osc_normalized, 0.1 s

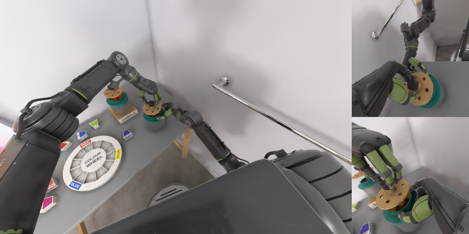R 512 -86 101, 33 76 -56, 93 -38 4, 41, tips 23 9 124, 19 85 126, 7 44 72, -10 40 64, -21 40 58. L 527 -54 179, 1 0 -100, 44 90 0, 30, tips 15 -21 124, 24 -67 127, 6 -66 126, -10 -43 56, -22 -42 51. Base. Camera 89 -27 609, 57 -21 -79, -34 -94 0

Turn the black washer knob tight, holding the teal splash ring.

[0.002, 0.001, -0.001, 0.000, 0.000, 0.000, 0.20, 0.000, 0.000, 0.000, 0.000, 0.000, 0.000, 0.000, 0.000, 0.000, 0.000, 0.000, 0.000, 0.000, 0.000, 0.000, 0.000, 0.000, 0.000, 0.005, 0.001, 0.276, 0.17, 0.000, -0.018, 0.000, 0.002, 0.008, -0.001, 0.000, 0.000, 0.000, 0.000, 0.005, 0.011, 0.003, 0.004, 0.014, 0.000, 0.000, 0.000]
